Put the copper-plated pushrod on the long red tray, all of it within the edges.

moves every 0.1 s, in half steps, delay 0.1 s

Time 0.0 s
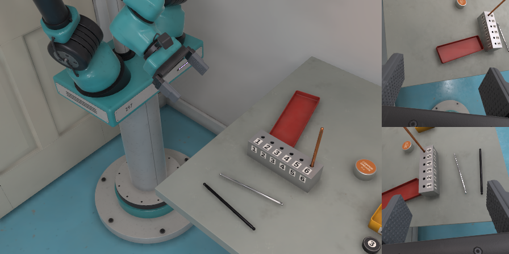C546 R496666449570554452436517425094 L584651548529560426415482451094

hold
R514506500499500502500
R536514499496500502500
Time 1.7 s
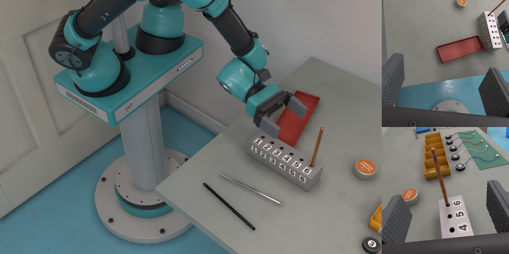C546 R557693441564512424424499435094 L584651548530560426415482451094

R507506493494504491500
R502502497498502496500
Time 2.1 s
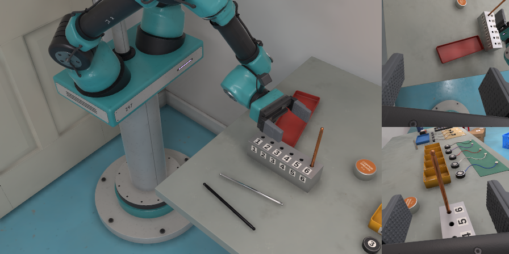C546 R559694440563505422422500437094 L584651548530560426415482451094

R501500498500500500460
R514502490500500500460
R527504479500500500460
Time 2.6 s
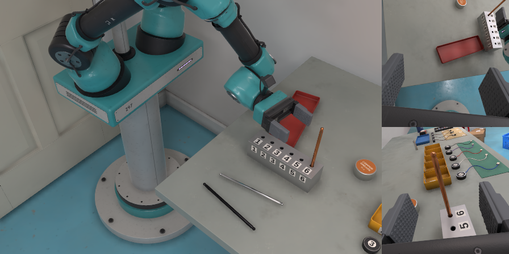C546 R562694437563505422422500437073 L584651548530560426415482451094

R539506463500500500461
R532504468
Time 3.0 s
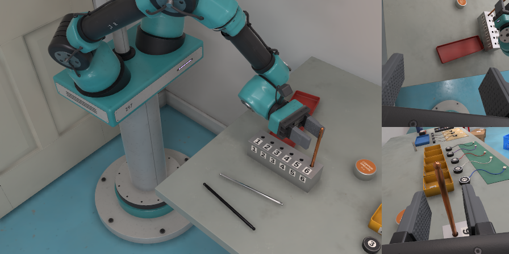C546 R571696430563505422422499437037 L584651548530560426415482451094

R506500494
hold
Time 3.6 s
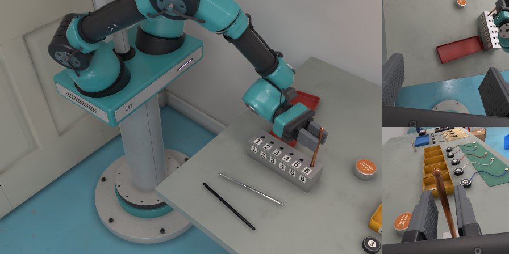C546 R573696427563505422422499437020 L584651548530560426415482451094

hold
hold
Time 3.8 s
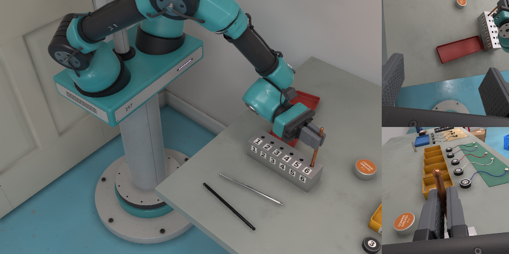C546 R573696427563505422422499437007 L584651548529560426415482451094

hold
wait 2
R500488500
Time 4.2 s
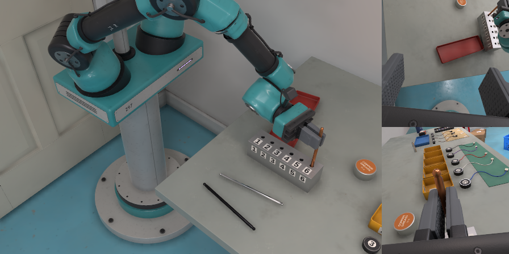C546 R573696427563505422422499437007 L584651548529560426415482451094

R500472500
R500452500
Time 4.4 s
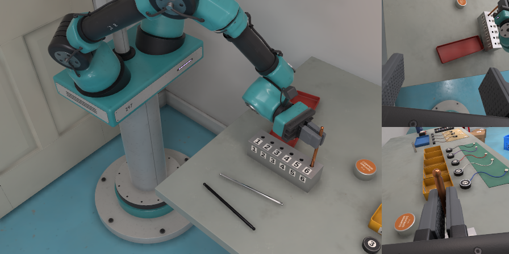C546 R573694427563505422422499437007 L584651548529560426415482451094

R500442500
R500434500
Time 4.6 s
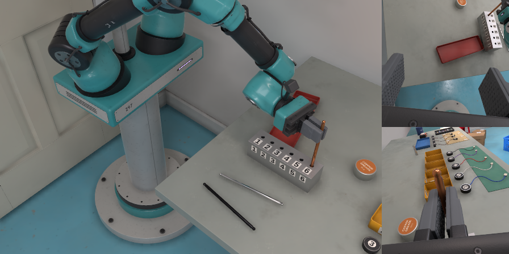C546 R572688428563505422422499437007 L584651548529560426415482451094

R501436503504502498500
R498450511513508494500
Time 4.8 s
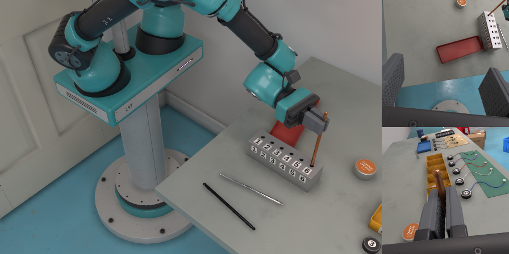C546 R572681428562505422422500437007 L584651548529560426415482451094

R494468520524512492500
R496486526530514493500
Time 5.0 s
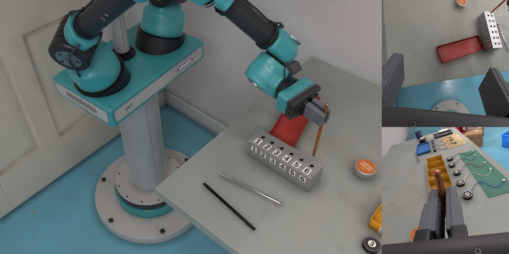C546 R572677429560509420420506440007 L584651548529560426415482451094

R496496528535514493500
R494506532535512493500
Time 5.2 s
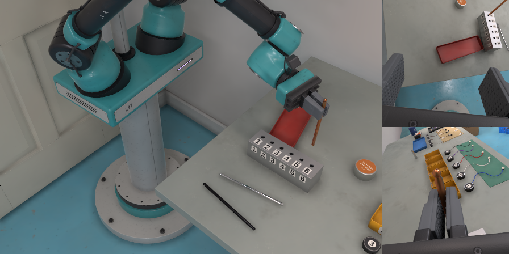C546 R572675432556518419417515446007 L584651548529560426415482451094

R492508535534512495500
R494514539535512496500
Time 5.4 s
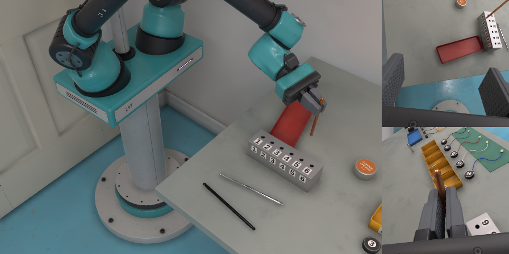C546 R571676436553527419415524453007 L584651548529560426415482451094

R494520539536510494500
R493524541535510496500
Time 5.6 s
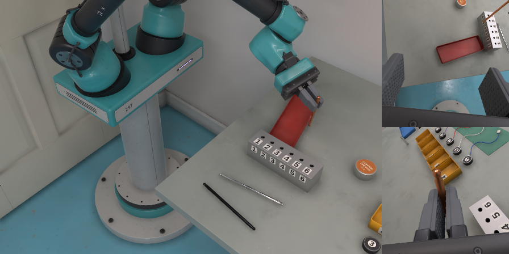C546 R570678441550537422414531460007 L584651548529560426415482451094

R494526543535510496500
R494528543535510496500
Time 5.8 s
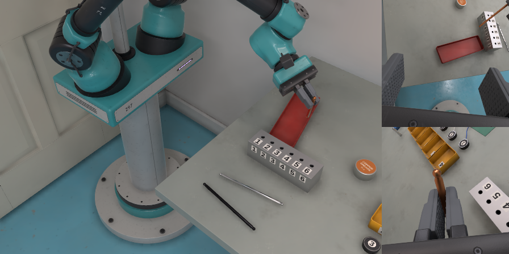C546 R569681445547547425413537468007 L584651548529560426415482451094

R492532542535512496500
R493534541534512498500
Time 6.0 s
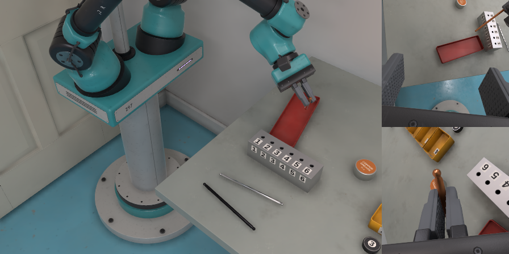C546 R568684450545556430412542477007 L584651548529560426415482451094

R494536543536512499500
R493538541537512497500
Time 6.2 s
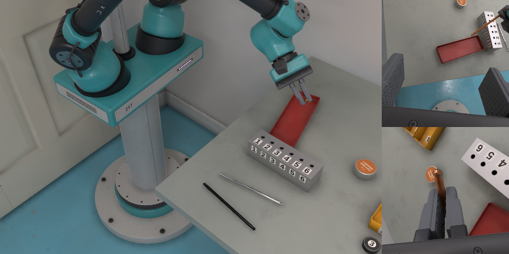C546 R568688455542564436412545487007 L584651548529560426415482451094

R494542539535512496500
R494544536534514498500
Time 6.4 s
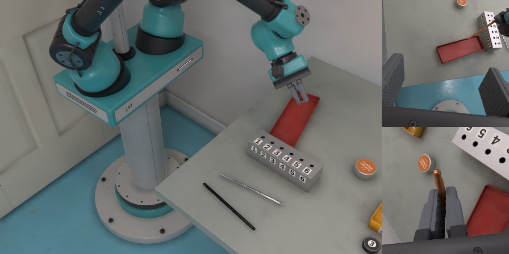C546 R567692459540572444412547498007 L584651548529560426415482451094

R493542533534514498500
R494544529534516498500
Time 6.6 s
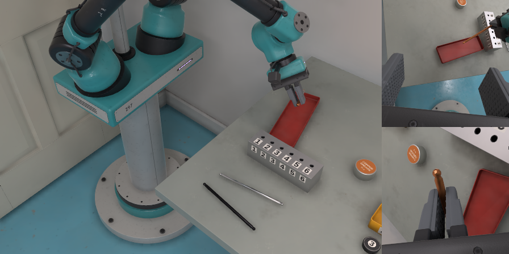C546 R566698464537580453413548512007 L584651548529560426415482451094

R495546527533518500500
R497546524533518500500
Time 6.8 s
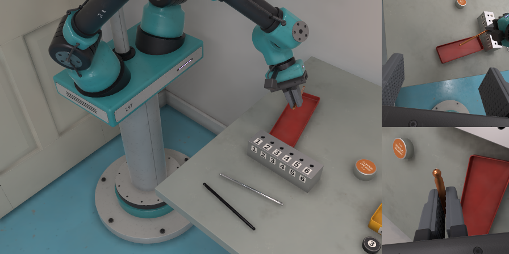C546 R566701467535584459414546521007 L584651548529560426415482451094

R496544521532518499500
R495546516529518499500
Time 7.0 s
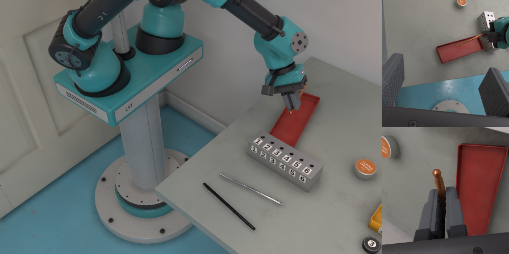C546 R565706469533589467416543532007 L584651548530560426415482451094

R496542510523516500500
R499534506516510501500
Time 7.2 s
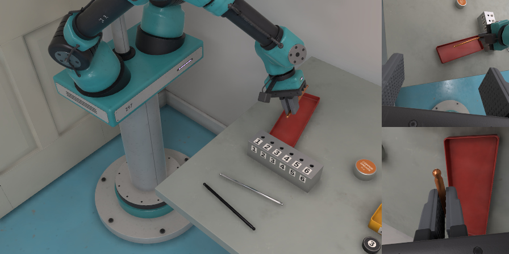C546 R565711471531592474418539542007 L584651548530560426415482451094

R498528503509506501500
R499516502
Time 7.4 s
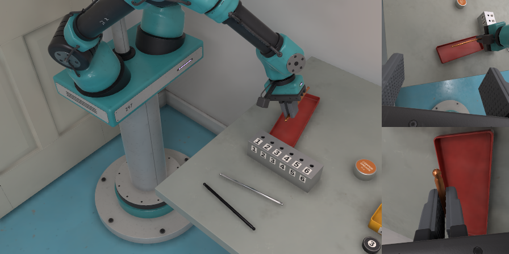C546 R565715471530593478420537547007 L584651548530560426415482451094

hold
hold
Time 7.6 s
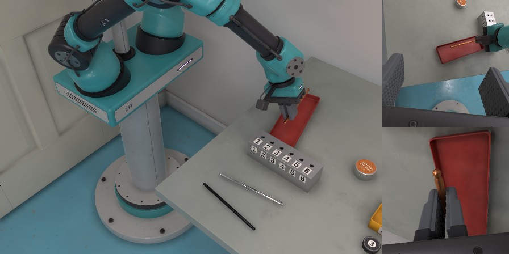C546 R565716472529593478420536548007 L584651548530560426415482451094

hold
R497514498503498499500
R496532495503496499500
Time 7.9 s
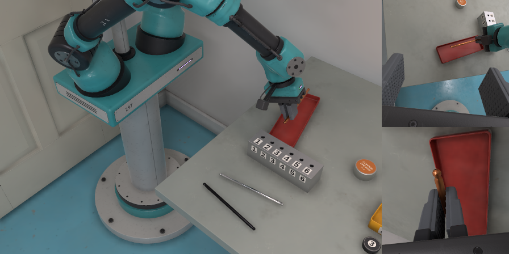C546 R565716472529593478420536548007 L584651548529560426415482451094

R496546495500496500500
R495552497500496500500
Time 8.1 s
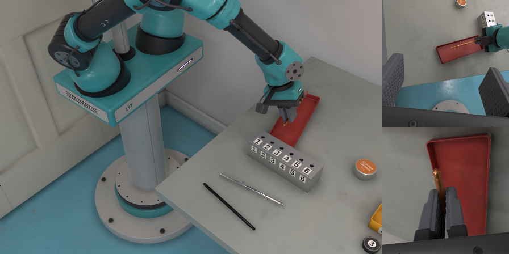C546 R564719471530593480419536547007 L584651548529560426415482451094

R497546498
R498536499
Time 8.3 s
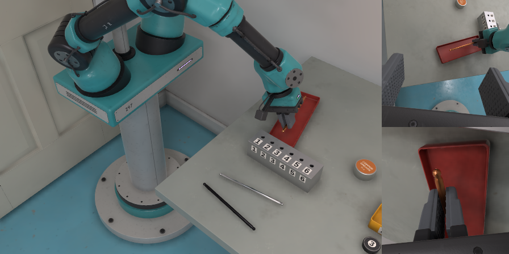C546 R564725471530593480418536545007 L584651548530560426415482451094

R500522500
R498514499
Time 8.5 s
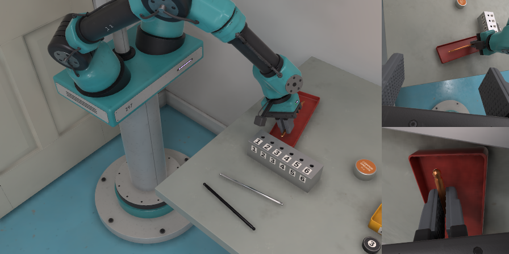C546 R564729471530593480418536545007 L584651548530560426415482451094

hold
hold
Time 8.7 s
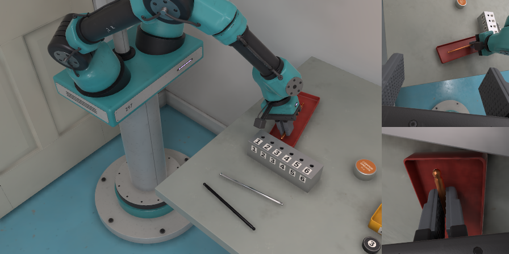C546 R564731470530593480418536545007 L584651548530560426415482451094

hold
R500500500500500500510
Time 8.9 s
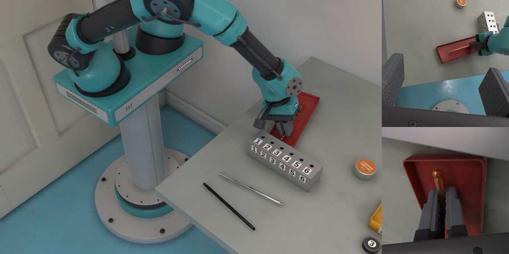C546 R564731470530593480418536545007 L584651548529560426415482451094

R500500500500500500507
hold
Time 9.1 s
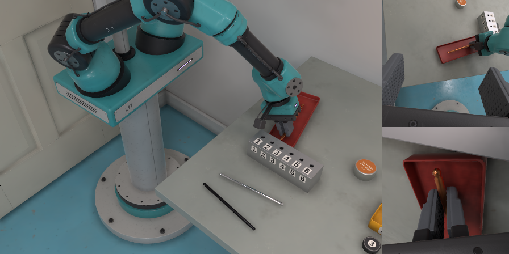C546 R564731470530593480418536545013 L584651548529560426415482451094

hold
R499494502500500500510
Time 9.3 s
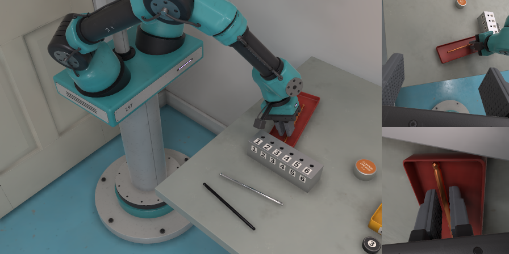C546 R564731470530593480418536545014 L584651548529560426415482451094

R498486503
R495470504500500500540
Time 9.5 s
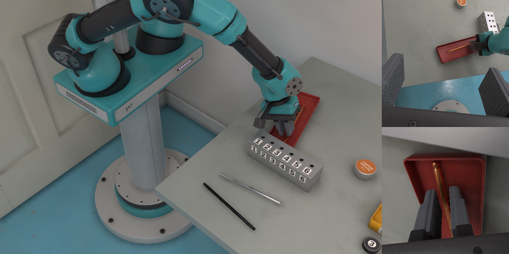C546 R563729471530593480418536545023 L584651548529560426415482451094

R490454505500500500540
R487440506500500500540
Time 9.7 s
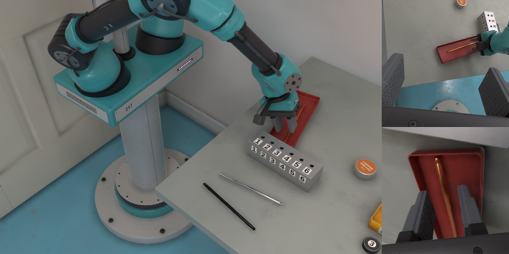C546 R562725471530593480418536545041 L584651548529560426415482451094

R483430508500500500540
R479426508502500501540
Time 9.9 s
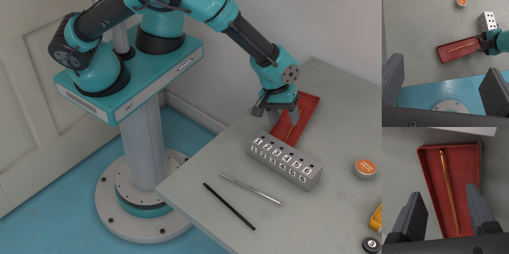C546 R561719472530593480419536545055 L584651548529560426415482451094

R474424507500500500535
R475434506
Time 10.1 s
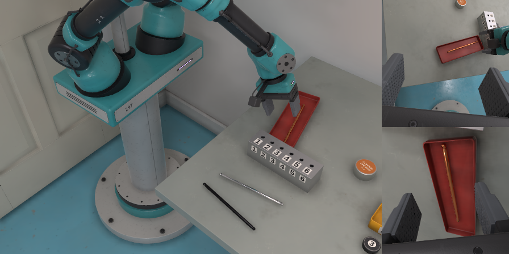C546 R559711473530593481418536545073 L584651548529560426415482451094

R478446505
R486468503
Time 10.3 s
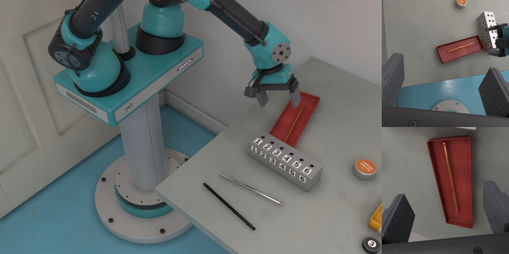C546 R556704473530593480419536545091 L584651548529560426415482451094

R494486501
hold
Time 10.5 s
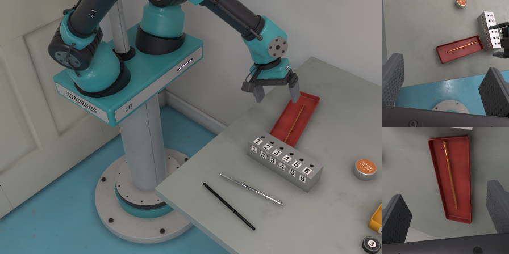C546 R554701474530593480419536545094 L584651548529560426415482451094

R500500500
hold
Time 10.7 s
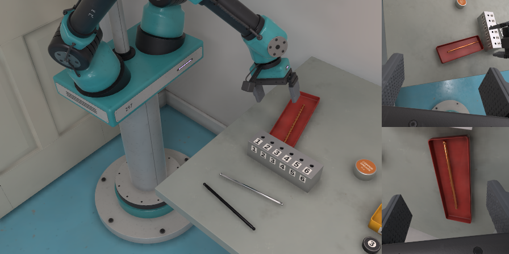C546 R554701474530593480418536545094 L584651548529560426415482451094

hold
hold
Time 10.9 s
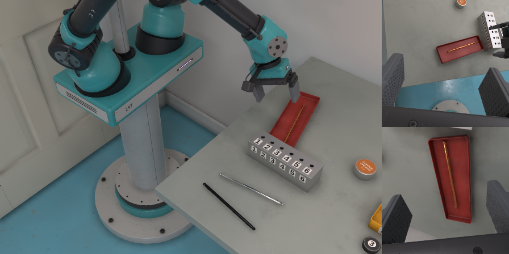C546 R554701474530593480418536545094 L584651548529560426415482451094

hold
hold
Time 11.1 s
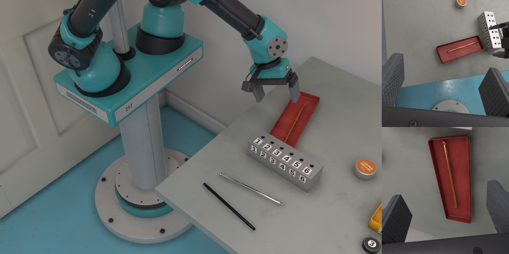C546 R554701474530593480418536545094 L584651548529560426415482451094

hold
hold
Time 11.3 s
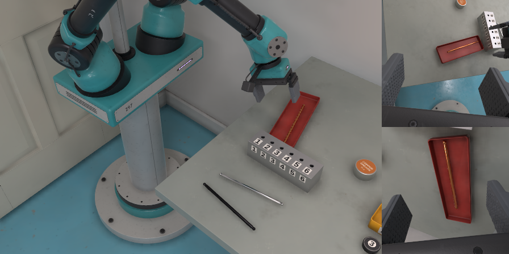C546 R554701474530593480418536545094 L584651548529560426415482451094

done
